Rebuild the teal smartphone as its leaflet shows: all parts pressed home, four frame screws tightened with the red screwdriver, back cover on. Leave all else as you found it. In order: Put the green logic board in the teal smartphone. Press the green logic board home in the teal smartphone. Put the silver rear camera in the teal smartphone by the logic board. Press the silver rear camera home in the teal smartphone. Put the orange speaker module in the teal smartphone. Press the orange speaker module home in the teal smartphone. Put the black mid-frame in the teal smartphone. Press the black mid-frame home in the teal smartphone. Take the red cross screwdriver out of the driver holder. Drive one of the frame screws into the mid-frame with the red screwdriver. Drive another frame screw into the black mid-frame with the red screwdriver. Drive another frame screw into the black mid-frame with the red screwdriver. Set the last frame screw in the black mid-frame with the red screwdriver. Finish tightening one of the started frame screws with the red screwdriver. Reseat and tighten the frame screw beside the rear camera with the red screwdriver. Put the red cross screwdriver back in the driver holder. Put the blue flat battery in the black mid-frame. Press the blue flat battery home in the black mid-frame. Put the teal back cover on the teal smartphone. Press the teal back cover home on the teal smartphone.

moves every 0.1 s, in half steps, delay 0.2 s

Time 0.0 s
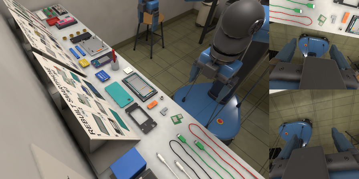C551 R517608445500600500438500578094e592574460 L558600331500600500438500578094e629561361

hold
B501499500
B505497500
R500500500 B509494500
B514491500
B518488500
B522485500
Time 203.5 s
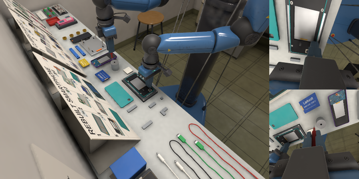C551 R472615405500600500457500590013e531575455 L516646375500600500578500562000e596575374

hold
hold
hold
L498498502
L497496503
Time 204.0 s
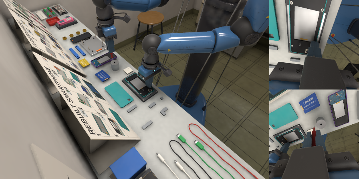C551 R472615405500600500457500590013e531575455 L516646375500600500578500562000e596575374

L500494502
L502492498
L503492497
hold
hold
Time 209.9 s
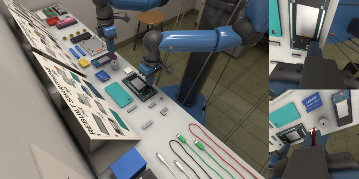C551 R473615402505600492457509590013e531575455 L517641374500600501578500563000e597575373

R521502468466496478500 L505472495530480496500
R522500464462496475500 L504468493534476495500
R525500462461496475500 L504466491538472496500
R527498461459494474500 L503466486542470495500
R529498461457494474500 L504468482544468495500
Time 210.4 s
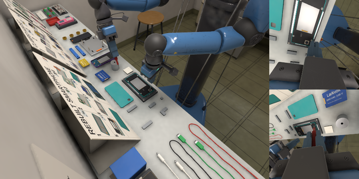C551 R479616393525589462459545579013e532575457 L519633373500596528564478573000e597575372

R528496459455494472500 L501470478546466494500
R528496459457494472500 L499472475550466495500
R527496461457494474500 L496474470550466495500
R527494463457496474500 L495478466550464495500
R529494463461496475500 L494482464551464493500
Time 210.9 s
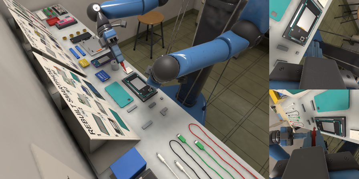C551 R487615382547557433471582550013e530575456 L519625367490575566539442572000e593574368

R528496465462496475500 L494482464551464493500
R528496467466496478500 L494484464550466495500
R525496471469496481500 L494484462548466496500
R524498473473496484500 L492484461544468495500
R523498472476498487500 L494486464542470495500
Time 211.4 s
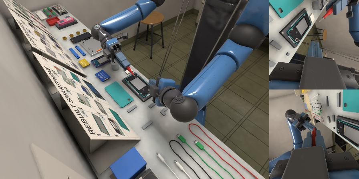C551 R494614372559518421491598516013e525574453 L517620357467538586514411544000e589573360

R522500476486498491500 L493488466538472496500
R519502478493498494500 L495490468534474495500
R517502479 L496490470530478496500
R516502483 L496490472523484497500
R511502486 L497494479515490497500
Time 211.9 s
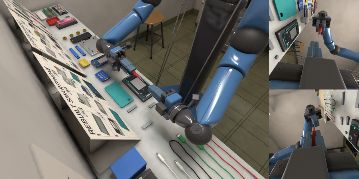C551 R500614364562500421500600500013e521573449 L515616346443506582501400508000e588572354

R509502488 L500496484508494500500
R506502493
L498498498
L500500502500500500500
hold
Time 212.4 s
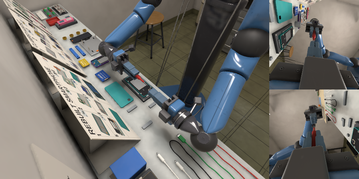C551 R503615362562500421500600501013e522573448 L515615342438500579500400500000e588571352

hold
hold
R506498493
R511498486
R514500485
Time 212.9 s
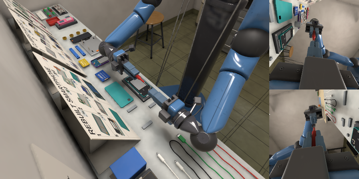C551 R503615361562500421500600501013e522573448 L515615342438500579500400500000e588571352

R511500486
R508498492
R505498495
hold
hold
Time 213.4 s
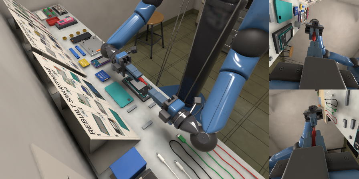C551 R506615358562500421500600501013e522573448 L515615342438500579500400500000e588571352

R500500500
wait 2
R502500498
R503500497
R503500497
R503498497
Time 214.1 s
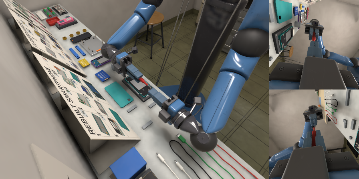C551 R506615357562500421500600501013e522573448 L515615342438500579500400500000e588571352

hold
hold
R502500500
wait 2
R500500502
hold
R498500502
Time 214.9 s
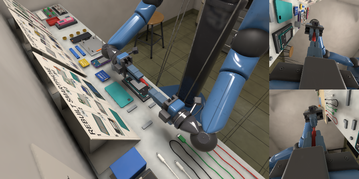C551 R507615357562500421500600501013e523573448 L515615342438500579500400500000e588571352

hold
R500500500
R502500498
hold
R502498498
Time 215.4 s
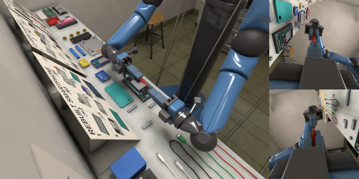C551 R506615357562500421500600501013e522573448 L515615342438500579500400500000e588571352

hold
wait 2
L500498500500500500508
hold
L500500500
hold
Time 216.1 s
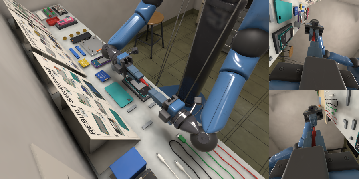C551 R507615357562500421500600501013e523573448 L515615342438500579500400500000e588571352

hold
hold
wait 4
R497500505 L506500491
R493500511 L514500483
R491496512505500505500 L522498476
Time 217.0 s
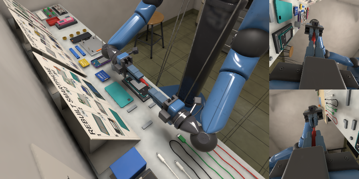C551 R506615357562500421500600501013e523573448 L515615341438500579500400500007e587571351

R489490514510500512500 L525500471498500498500
R488486518508498528500 L530504468490500492500
R488484518502496546500 L534506465481500485500
R491482521497490559500 L541510464472500477500
R493484521495484567500 L546514461465500472500
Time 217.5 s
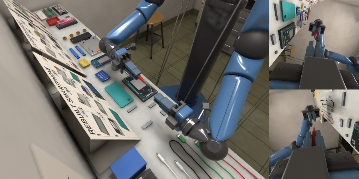C551 R503613361561515422484599506013e527574452 L522616334438507578496400505007e590571349

R499486522494476574500 L549516462458500466500
R505490522492468580500 L554516461455500463500
R511492517494460585500 L556518459451500461500
R517496514494450585500 L558518460448502458500
R522498513496440583500 L558516460448502458500
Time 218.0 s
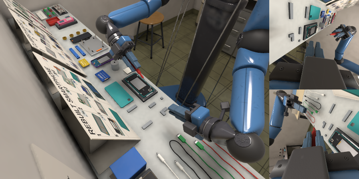C551 R503609367553552433424565490013e534575457 L535620323447552567468415541007e595573357

R524502511498432582500 L558514460448500458500
R526504510499424578500 L556514461449500460500
R526506510502416572500 L551512462453502461500
R526508510506410565500 L547508465457502464500
R525512508510406557500 L542506468460502469500
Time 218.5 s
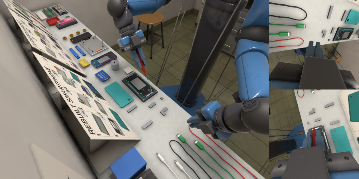C551 R510610370532586460424498435013e535575458 L551624311476592531443461572007e598575367

R523516507514406548500 L534504475467500474500
R523520505516406540500 L527502481476500480500
R520524504515406532500 L515502489486500489500
R516526503513410523500
R512528503511416517500
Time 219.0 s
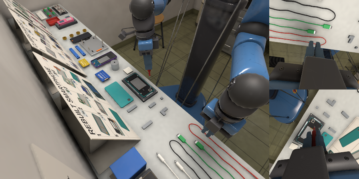C551 R517615372507599492518491402013e533575452 L561625304500600500438500578007e601575372

R508528502508420510500
R504526501503428503500
R502524500500436500500
R502522502500444500500
R500520502500454500500
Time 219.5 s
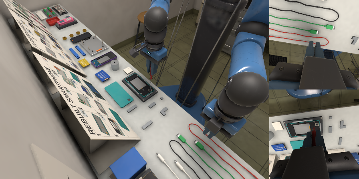C551 R519622372500600501579500439013e533574450 L561625304500600500438500578007e601575372

R500516500498472500500
R500512500498486500500
R500506500
hold
hold
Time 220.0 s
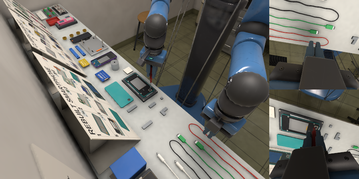C551 R518627373500600500592500460013e533575451 L561625304500600500438500578007e601575372

R502504500
R502510500
R502510500
R500508500
hold
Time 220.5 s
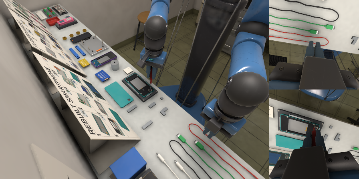C551 R519628373500600500592500460013e533575451 L561625304500600500438500578007e601575372

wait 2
R500498502
R502496502
hold
R500500500
R500502500
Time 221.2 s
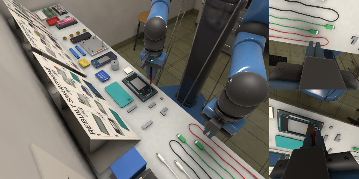C551 R519628373500600500592500460013e533575451 L561625304500600500438500578007e601575372

R500502500
R500502500
hold
hold
hold
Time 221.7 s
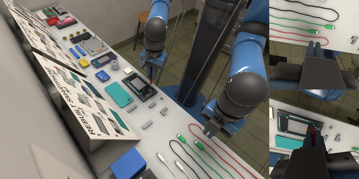C551 R519629373500600500592500460013e533575451 L561625304500600500438500578007e601575372

R500500500
hold
R500502500
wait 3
R500500500
hold
hold
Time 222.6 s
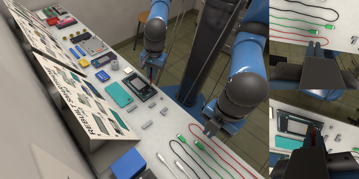C551 R519629373500600500592500460013e533575451 L561625304500600500438500578007e601575372

R502500500
hold
hold
hold
R500502500
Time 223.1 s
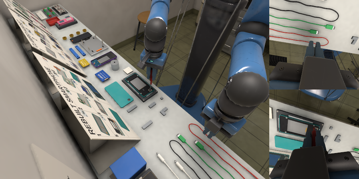C551 R519630373500600500592500460013e533575451 L561625304500600500438500578007e601575372

R498504500500508500500
R500502500500550500500
R500504500500594500500
R500504500500614500500
R500504500500618500500
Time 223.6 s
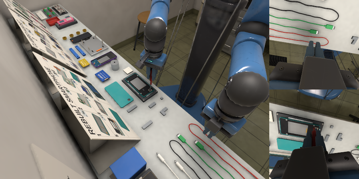C551 R519630373500600500571500429013e533575451 L561625304500600500438500578007e601575372

R500504500500618500500
R500504500500618500500
R500504500500618500500 L500498500
R500504500500618500500
R500504500500620498500
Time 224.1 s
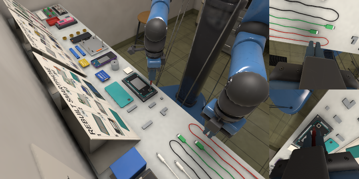C551 R519630373500600500468500405013e533575451 L561625304500600500438500578007e601575372

R500504500500620498500
R500504500500618500500
R500504500500618500500
R500504500500618500500
R500502500500618500500
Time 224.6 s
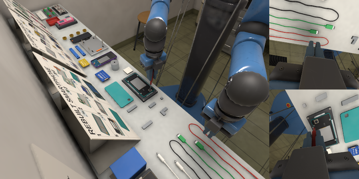C551 R519630372500600500403500477013e533575451 L561625304500600500438500578007e601575372

R500502500500618500500
R500504500500620500500
R500504500498620500500 L500500500
R500502500498618500500
R500502500500618500500
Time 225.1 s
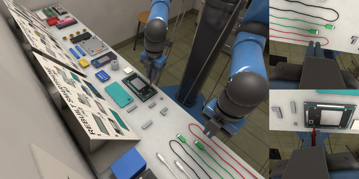C551 R519630373499600500446500584013e533575451 L561625304500600500438500578007e601575372

R500504500500618500500
R500504500500618500500
R500502500498618500500
R500502500498618500500
R500502500500618500500
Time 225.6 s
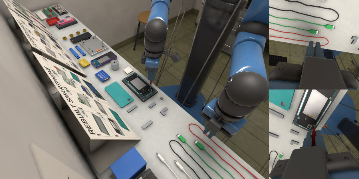C551 R519630373500600501543500590013e533575451 L561625304500600500438500578007e601575372

R500502500500618500500
R500502500500610500500
R500494500500568500500
R500488500500524500500
R500490502
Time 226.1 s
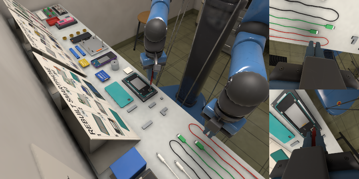C551 R519630373500600501600500509013e533575451 L561625304500600500438500578007e601575372

hold
hold
hold
R500502498500450500500
R500506498500400500500
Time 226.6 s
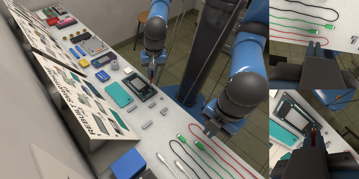C551 R519628373500600500600500509013e533575451 L561625304500600500438500578007e601575372

R500506500500384500500
R500502500498384500500
R500500500498384500500
R500498500500382500500
R500498500500382500500
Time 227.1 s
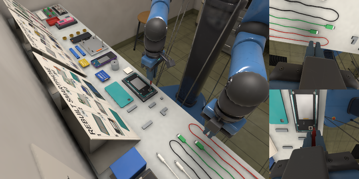C551 R519629373500600500547500588013e533575451 L561625304500600500438500578007e601575372

R500500500500382500500
R500500500500384500500
R500500500500384500500
R500498500500382500500
R502498500500382500500
